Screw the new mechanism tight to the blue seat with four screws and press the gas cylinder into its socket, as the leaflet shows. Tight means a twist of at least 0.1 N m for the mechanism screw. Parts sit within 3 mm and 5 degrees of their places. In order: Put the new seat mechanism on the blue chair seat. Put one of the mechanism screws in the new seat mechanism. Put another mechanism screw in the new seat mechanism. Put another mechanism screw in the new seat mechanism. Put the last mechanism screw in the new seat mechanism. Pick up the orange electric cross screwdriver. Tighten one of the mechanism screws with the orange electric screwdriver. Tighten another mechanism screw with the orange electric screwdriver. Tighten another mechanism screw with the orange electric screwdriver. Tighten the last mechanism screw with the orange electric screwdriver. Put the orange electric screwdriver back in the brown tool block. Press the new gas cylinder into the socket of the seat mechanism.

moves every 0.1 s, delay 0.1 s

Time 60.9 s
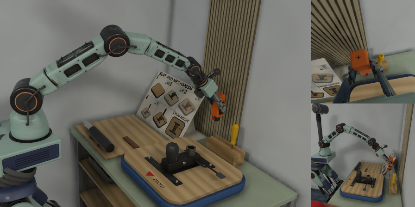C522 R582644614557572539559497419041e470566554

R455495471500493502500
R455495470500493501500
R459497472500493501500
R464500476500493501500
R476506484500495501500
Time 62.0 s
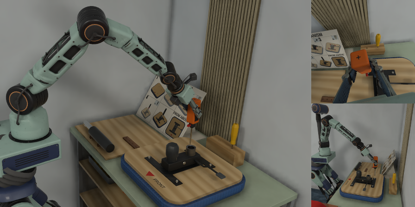C522 R553646595549574546571497429041e456548525

R500513499501500500500
R500513499
R500508499
R499505500
R499504500
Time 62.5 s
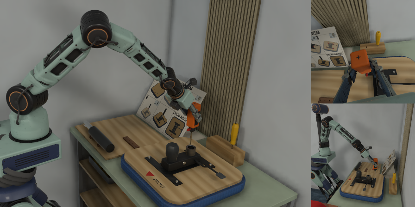C522 R553651595549573547571498429041e458551524

R499504500
R499504500
R499506499
R499507499
hold
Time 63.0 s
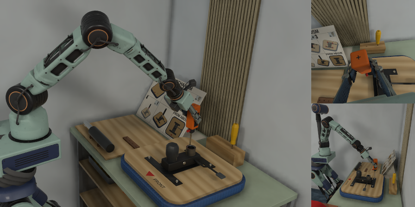C522 R553652595549573547571497429041e459552524

hold
hold
hold
R499507499
hold
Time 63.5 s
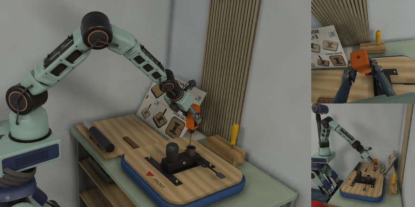C522 R553652595550573547571497429041e459552523

hold
hold
hold
R499507499
hold
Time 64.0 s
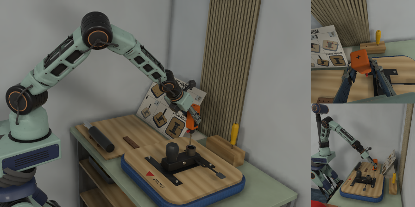C522 R553652595550573547571497429041e459552523

hold
R499507499
hold
hold
R500507499
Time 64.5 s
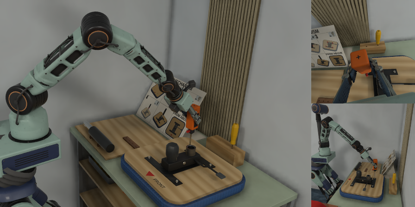C522 R553653595550573547571497429041e459552523

hold
R499507499
R499508499
hold
hold
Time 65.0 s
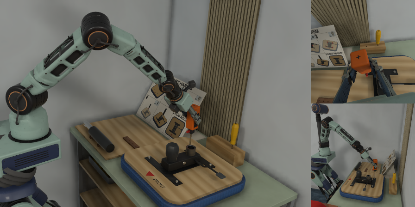C522 R553653595550573547571497429041e460552523

hold
hold
hold
R499508499
hold
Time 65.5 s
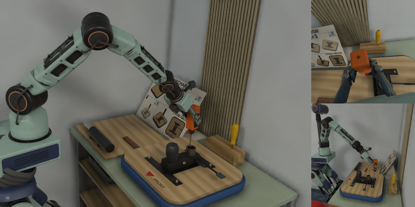C522 R553653595550573547571497429041e460552523

hold
hold
hold
hold
hold
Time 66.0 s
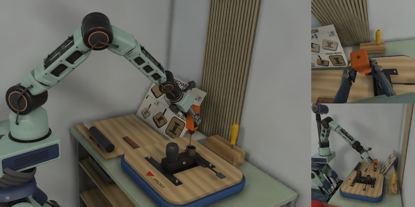C522 R553653595550573547571497429041e460553523

hold
hold
hold
hold
hold
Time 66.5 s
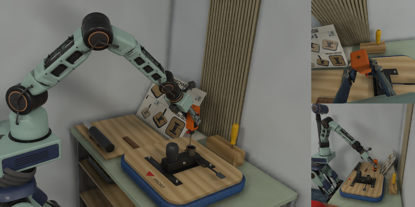C522 R553654595550573547571497430041e460553523

R500504500
R500503500
R501501500
R501500500
hold
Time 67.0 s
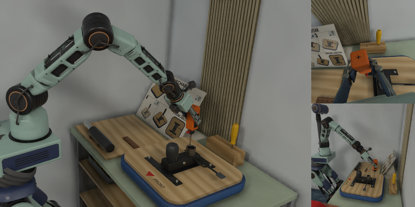C522 R553654595549573547572497430041e460553523

hold
hold
R500500500500499500500
R500500500500498500500
R500499500500497500500
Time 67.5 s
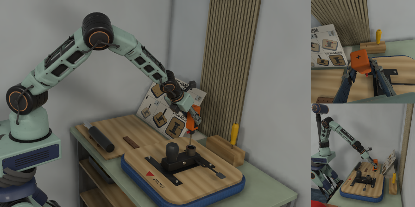C522 R553654595549573547572497430041e460553523

R500499500500497500500
R500497500
R500495500
R499489499
R496484498500499500500
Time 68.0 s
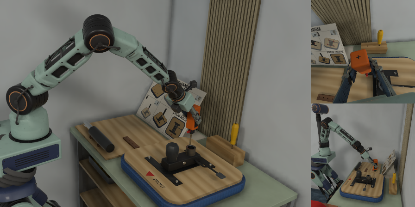C522 R553653595547574549574497433041e460554521

R487484494500497500500
R477486489500494500500
R465491484500491500500
R458494481501489500500
R455496480501488500500
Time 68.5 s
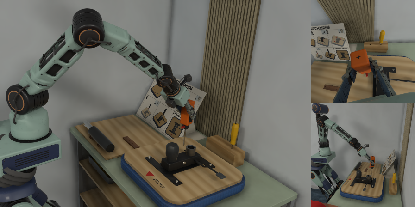C522 R543647590543574552579497439041e453549513

R454497479500488500500
R454497480500488500500
R455498480501488501500
R460500482501489501500
R466503485500490500500
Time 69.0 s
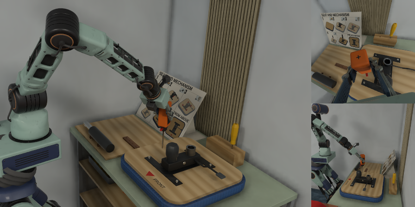C522 R518646579530575559590497457041e438548493

R477507490500493500500
R488510495
R496507498
R499502500500500501500
hold
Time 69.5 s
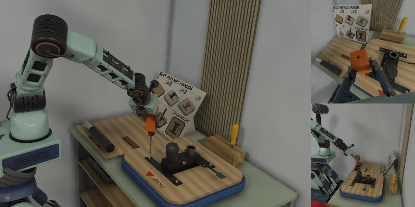C522 R508650574524575562594497467041e433551485

hold
R500503499
R499508499
R499508500
R500505500
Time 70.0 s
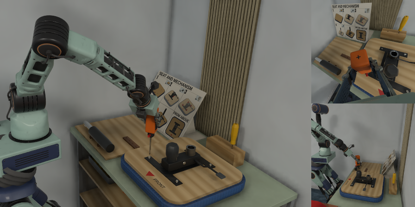C522 R507652574523575562594498467041e435552484

R500504500
R500504500
R499504499
R499504498
R499506497
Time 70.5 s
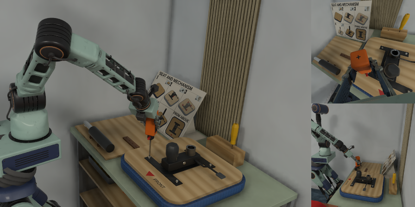C522 R507654574524575562594498467041e436553484

R499507497
R499508498
hold
hold
hold
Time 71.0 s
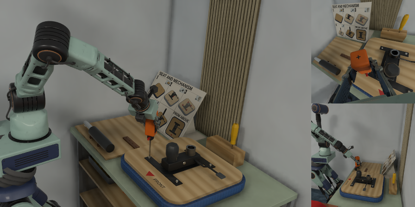C522 R507654573524574563594498467041e436555482

hold
hold
hold
hold
R500507500
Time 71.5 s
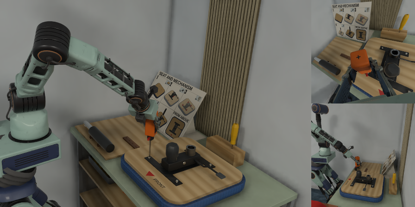C522 R507655573524574563594498467041e436555482

hold
R500507499
hold
R499507499
hold
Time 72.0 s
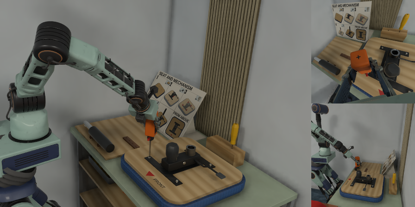C522 R507655573524574563594498467041e436555482

hold
R500507499
hold
hold
hold
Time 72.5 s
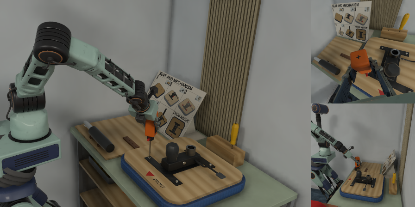C522 R507655573524574563594498467041e436555482

hold
hold
R499506499
hold
hold
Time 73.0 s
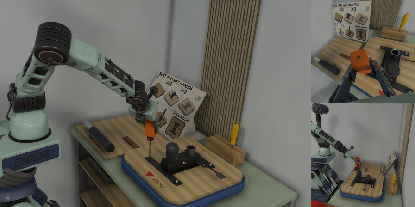C522 R507655573524574563594498467041e436555482

R500505500
R500506499
hold
hold
hold
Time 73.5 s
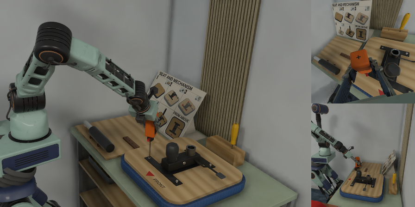C522 R507656573524574563595498468041e437555482

hold
hold
hold
hold
hold
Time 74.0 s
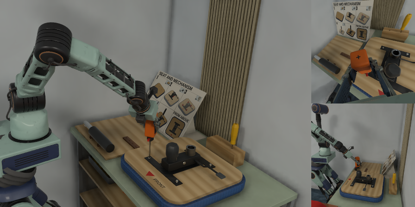C522 R507656573523574563595497469041e437555482

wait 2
R501504500
R501502501
R501500501
R501499501
hold
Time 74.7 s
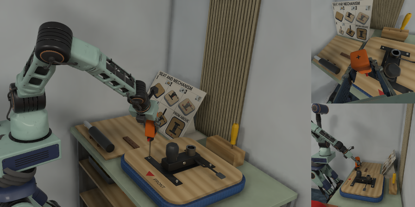C522 R507656573523575563595498469041e437555482

hold
hold
R501499500500500500500
R501499500500498500500
R500499500500497499500
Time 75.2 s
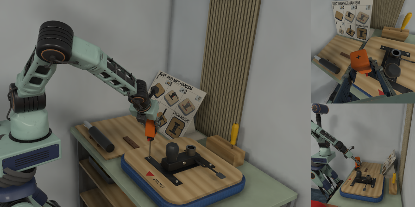C522 R508656574522575562595498469041e437554483

R500498500500497499500
R500497499
R500495499
R500489499
R502484497
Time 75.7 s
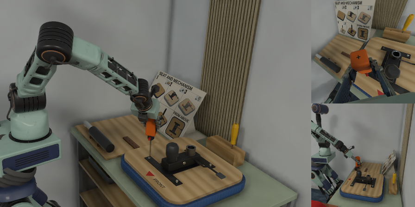C522 R508654573520575563596498472041e437555483

R507484489500503500500
R513488479501506500500
R519492468501510500500
R524494461500514500500
R526496458500515500500
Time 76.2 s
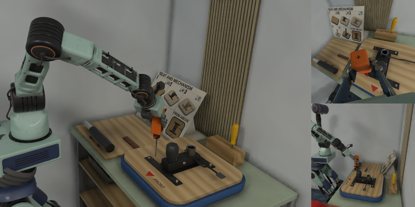C522 R515648562528575560592498461041e431552482

R526497457500514500500
R527497456500514500500
R527497457499515500500
R523500463499514500500
R518503471500512499500
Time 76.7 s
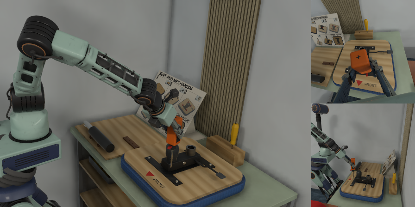C522 R529646539543575550578498437041e427551480

R512506481500507499500
R506509490
R503506496
hold
R499499500
